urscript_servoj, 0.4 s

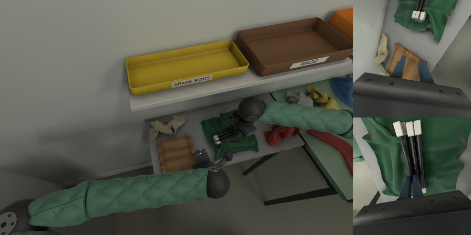R joints 82 41 -79 114 84 -100 -31, 700 -126 37, 2 -6 -100, 98 22 0, 6. L joints 95 45 -96 139 52 -87 19, 615 87 74, 62 -5 -79, -78 -21 -59, 34. Torso joints 456. Base. Camera 417 211 748, 52 -9 -85, -21 -98 -3
servoj([1.4249, 0.7199, -1.3817, 1.9867, 1.4630, -1.7509, -0.5435]) # right
rq_move(240) # right
servoj([1.6614, 0.7792, -1.6722, 2.4321, 0.9085, -1.5153, 0.3234]) # left
rq_move(176) # left
set_torso([0.456])
set_base([0.000, 0.000, 0.0000])

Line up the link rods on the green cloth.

servoj([1.4279, 0.7152, -1.3856, 1.9854, 1.4589, -1.7572, -0.5301]) # right
rq_move(233) # right
